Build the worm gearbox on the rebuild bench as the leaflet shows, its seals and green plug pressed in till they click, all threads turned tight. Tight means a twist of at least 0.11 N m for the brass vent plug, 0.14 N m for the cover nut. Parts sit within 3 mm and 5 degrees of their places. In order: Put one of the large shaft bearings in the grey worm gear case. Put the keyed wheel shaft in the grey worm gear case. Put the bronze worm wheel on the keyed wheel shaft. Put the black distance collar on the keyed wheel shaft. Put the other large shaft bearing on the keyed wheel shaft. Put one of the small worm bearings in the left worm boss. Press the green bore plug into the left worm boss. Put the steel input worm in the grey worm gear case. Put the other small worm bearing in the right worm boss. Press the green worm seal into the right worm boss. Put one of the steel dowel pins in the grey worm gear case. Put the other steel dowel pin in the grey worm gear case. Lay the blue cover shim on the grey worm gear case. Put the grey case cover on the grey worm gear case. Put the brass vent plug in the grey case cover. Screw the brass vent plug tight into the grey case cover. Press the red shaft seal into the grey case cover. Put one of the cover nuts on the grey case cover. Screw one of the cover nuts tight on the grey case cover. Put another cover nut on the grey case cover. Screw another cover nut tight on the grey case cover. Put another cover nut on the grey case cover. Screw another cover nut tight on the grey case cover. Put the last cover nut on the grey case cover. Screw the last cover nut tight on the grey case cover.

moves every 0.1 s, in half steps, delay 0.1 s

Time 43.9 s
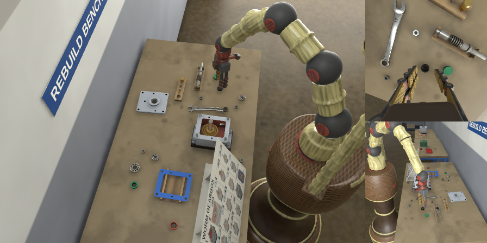C558 R538849533500600500466500594050e579698480

R498496496
R497496495
R498496496
hold
hold
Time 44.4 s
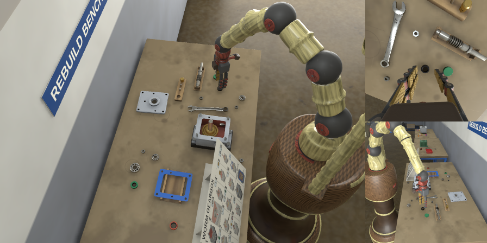C558 R537849533500600500466500594050e578698479

R504516498500500500491
R507536496
R506538495
R503528496
R501522497
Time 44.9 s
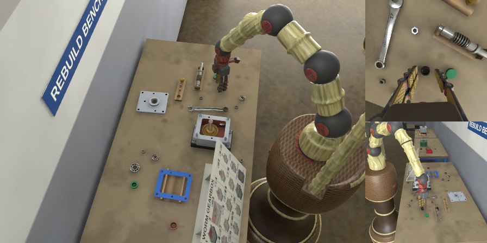C558 R538856533500600500466500594049e577702482

R503520496
R503510496
Re488508511
R501502497500500500460
hold
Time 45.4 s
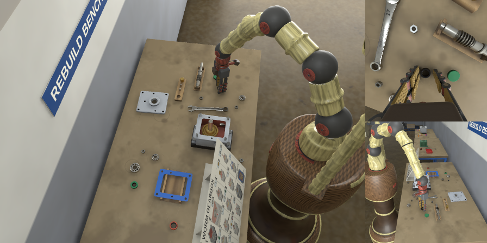C558 R538860533500600500466500594040e576704483

hold
hold
hold
hold
hold
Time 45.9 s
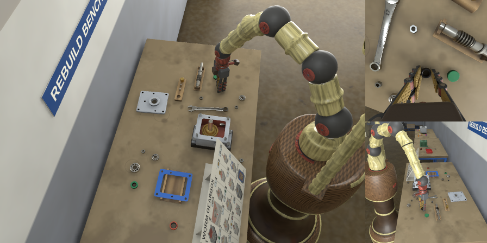C558 R537860533500600500466500594029e575705483

hold
hold
hold
R502470495500498500500
R501436488
R495404471501496502500
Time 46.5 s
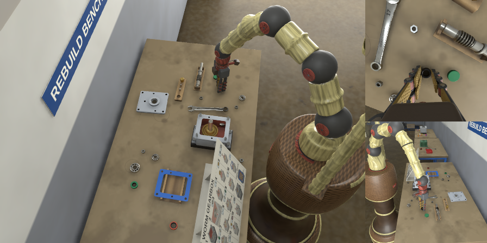C558 R538858532500600500466500594028e576703483

R493394445500494500500
R487398426499494498500
R481412413499494498500
R478424403497492499500
R477432397497490499500
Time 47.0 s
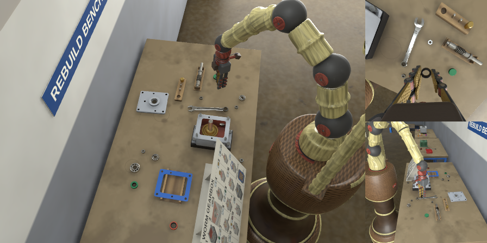C558 R535833518500600501461499592028e581684466

R478438395497492499500
R478442390498492501500
R477446388498492501500
R476450387497492499500
R476456387497492499500
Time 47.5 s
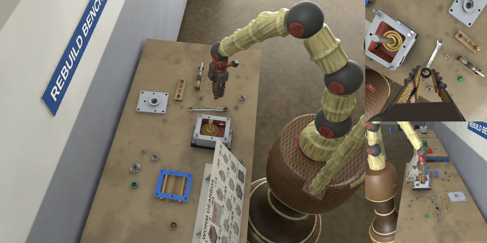C558 R528817489500600501454499589028e586671445

R476460387497492499500
R477470388498492501500
R478482395496494502500
R485506422496496502500
R492524453497496499500
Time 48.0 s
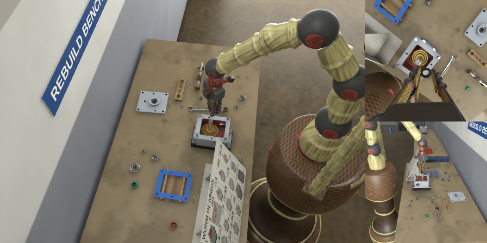C558 R521809459500600501449499586028e590665429

R496520479
R500506496
hold
hold
hold
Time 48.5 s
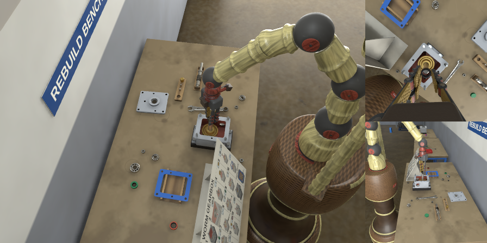C558 R519813453500600500447500585028e587666428

hold
R503498501
R505498502
R505496502
hold
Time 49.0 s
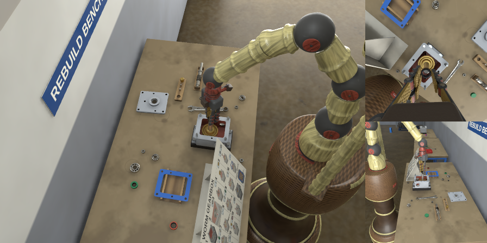C558 R519813453500600500447500585028e587666428

hold
hold
R503508501
R505518502500502500500
R505516502501512502500
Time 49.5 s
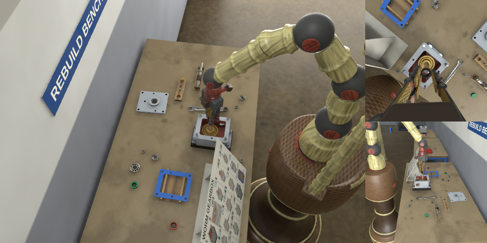C558 R520814453501600500447500585028e587666428

R503508501501522502500
R504502498498526501500
R504502500498528501500
R504502500500528500500
R504504500499528498500
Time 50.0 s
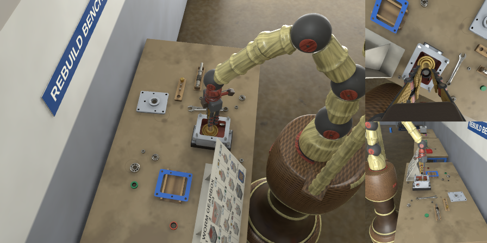C558 R520816453499600500467500594028e586667429

R504502500499528498500
R503500501500526500500
hold
R504498500500504500500
hold
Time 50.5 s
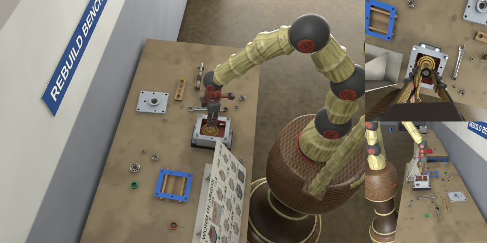C558 R520817453500600500486500599028e585668429

hold
R503518501
R503540501
R504550500
R503548501
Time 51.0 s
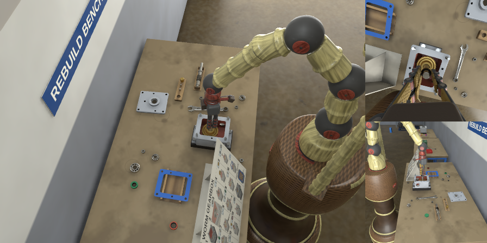C558 R520823453500600500486500599028e582670430

R504542500
R504534500
R504524500
R504516500
R504508500
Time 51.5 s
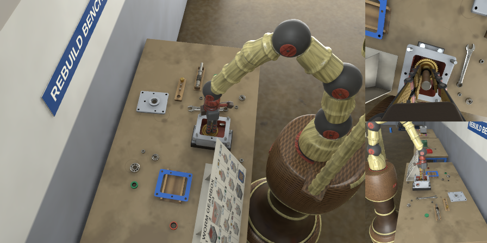C558 R520833453500600500486500599028e575676433

hold
hold
R504500500500500500510
R504500500500500500508
hold
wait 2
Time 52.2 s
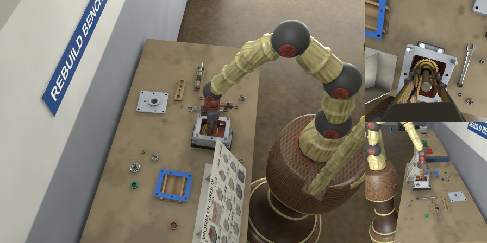C558 R520834453500600500486500599029e574676433

hold
hold
hold
hold
hold
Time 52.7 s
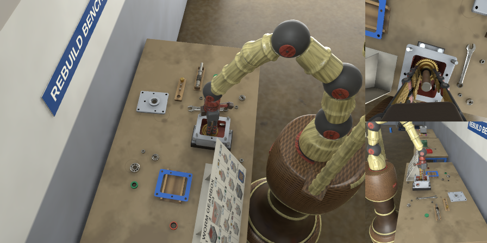C558 R520834453500600500486500599036e574676433

R504468500
R504436500
R502412499
R502406499500500500530
R494406496
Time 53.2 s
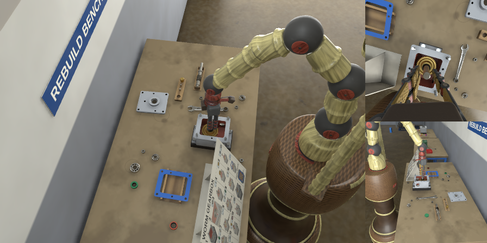C558 R520821453500600500486500599036e582670430

R479414490
R446436478
R418462465
R401492458
R396512454
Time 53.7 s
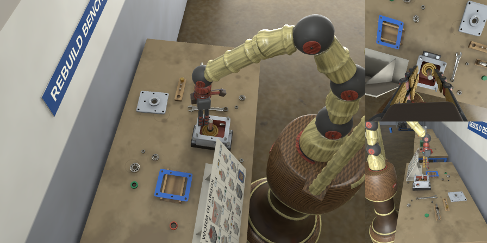C558 R506804447500600501486499599049e585666426

R397526456498498501500
R400532457
R401536456
R401540456500498504500
R401546456
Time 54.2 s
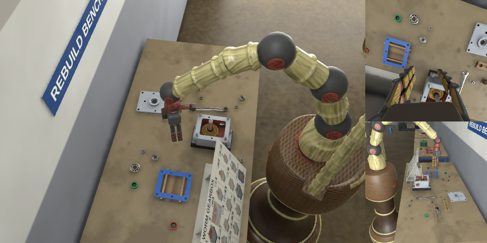C558 R477813435501600500485500599066e563678423

R402548457
R402548457499498503500
R403550459
R403554459
R408558459
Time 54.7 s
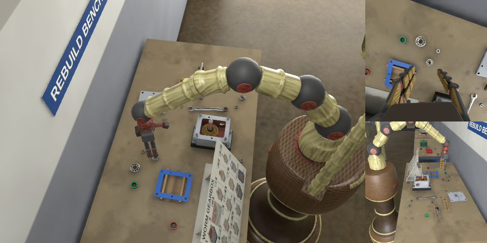C558 R450827424502600501484500599066e541698419

R413564461
R420568466
R443564475499498503500
R468552485
R488528495
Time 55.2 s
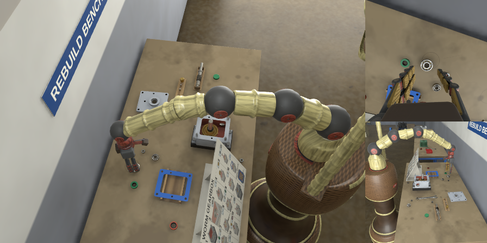C558 R429845415502600500483500599066e525726414

hold
hold
R505496502499500503500
hold
R501498502
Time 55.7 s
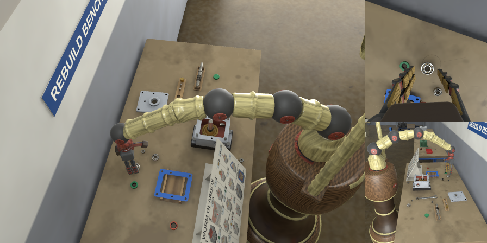C558 R429848414500600500483500599066e524730414

R503500501500500500492
R507518505
R509536509
R508540507
R504530503
